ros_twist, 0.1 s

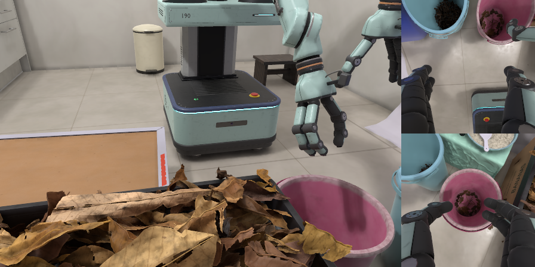R 808 55 372, 45 16 -88, 40 -92 4, 65, tips 0 -45 173, 15 43 173, -15 43 173. L 678 247 484, 0 0 -100, 0 -100 0, 152, tips 0 92 177, 15 -91 178, -15 -91 178. Camera 1336 -380 716, -86 20 -46, 22 98 1

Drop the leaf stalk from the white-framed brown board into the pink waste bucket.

right_twist: {linear: {x: 0.000, y: 0.000, z: 0.000}, angular: {x: 0.00, y: 0.00, z: 0.00}}
right_gripper: {position: 0.077}
right_thumb: {thumb_x: 0.000, thumb_y: 0.000, thumb_z: 0.000}
right_index: {index_x: 0.000, index_y: 0.000, index_z: 0.000}
right_middle: {middle_x: 0.000, middle_y: 0.000, middle_z: 0.000}
left_twist: {linear: {x: 0.000, y: 0.000, z: 0.000}, angular: {x: 0.00, y: 0.00, z: 0.00}}
left_gripper: {position: 0.152}
left_thumb: {thumb_x: 0.000, thumb_y: 0.000, thumb_z: 0.000}
left_index: {index_x: 0.000, index_y: 0.000, index_z: 0.000}
left_middle: {middle_x: 0.000, middle_y: 0.000, middle_z: 0.000}
